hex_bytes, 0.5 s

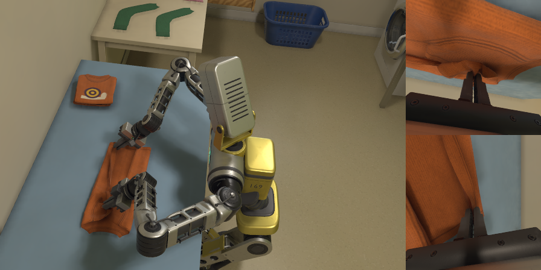R -225 1341 1270, -67 74 3, -74 -67 4, 5. L -221 1331 961, -68 73 4, -6 0 -100, 5. Base. Camera 1368, 7 70 71, 100 -10 0

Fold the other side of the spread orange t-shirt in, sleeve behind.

8037C77B58207FE7FDE7883C8027CC800800800E4B800800800
